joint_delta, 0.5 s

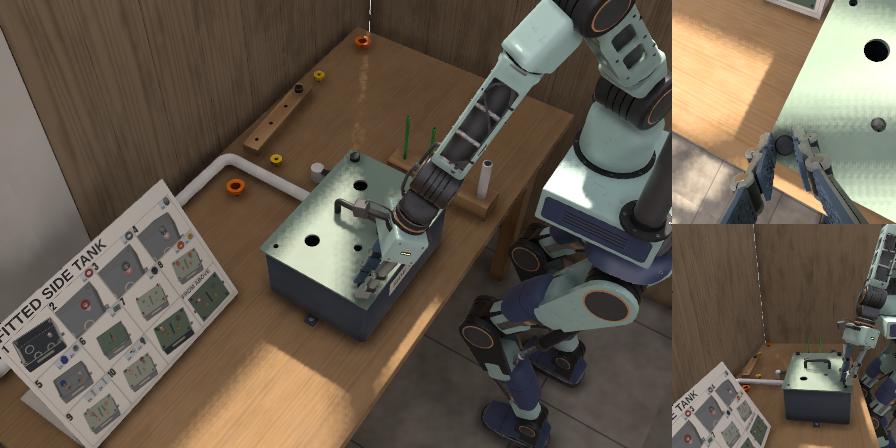R joints -72 33 -10 121 -32 6 56, 297 440 184, 30 26 -92, 64 -77 -1, 20. Torso joints 338. Base. Camera -113 1114 1324, 36 -52 -78, -82 -57 -1

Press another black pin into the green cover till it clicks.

R473542469494503465512480
